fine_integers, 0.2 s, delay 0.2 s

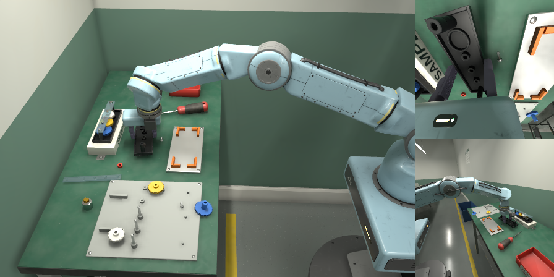R 757 -167 23, 3 -13 -99, -99 -13 -1, 53. Base. Camera 555 698 741, 3 -76 -65, -100 -4 0
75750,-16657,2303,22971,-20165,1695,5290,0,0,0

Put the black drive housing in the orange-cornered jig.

70177,-15079,3960,22348,-20772,1629,4317,-2,-1,0
